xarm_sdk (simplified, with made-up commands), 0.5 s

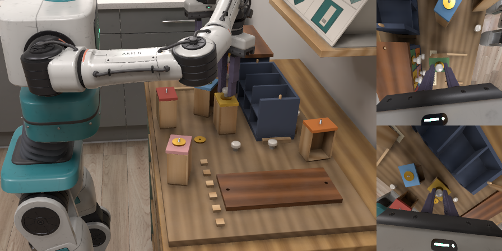R 484 -38 145, 0 1 -100, 62 -79 0, 24. L 471 246 144, 1 0 -100, -99 -16 -1, 31. Base. Camera 209 -1181 724, 13 85 -51, 99 -14 2
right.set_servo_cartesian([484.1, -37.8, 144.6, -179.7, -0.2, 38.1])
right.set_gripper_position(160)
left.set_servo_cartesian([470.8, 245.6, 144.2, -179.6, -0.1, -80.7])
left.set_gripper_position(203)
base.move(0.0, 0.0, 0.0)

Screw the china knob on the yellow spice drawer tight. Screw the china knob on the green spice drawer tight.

right.set_servo_cartesian([484.4, -37.7, 142.0, -179.6, -0.1, 28.8])
right.set_gripper_position(0)
left.set_servo_cartesian([471.0, 245.7, 142.2, -180.2, 0.0, -90.2])
left.set_gripper_position(0)
